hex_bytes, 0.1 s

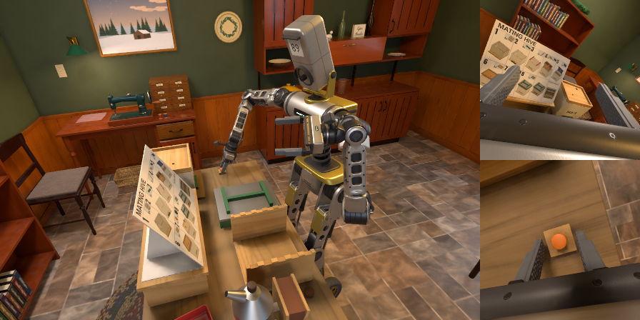R -145 802 1270, -41 91 -6, -14 0 99, 46. L 99 338 700, -99 7 15, 11 -39 91, 110. Base. Camera 826, -3 51 86, 100 5 0

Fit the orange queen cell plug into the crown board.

800800800800800800FFB800800800800800800000800800800
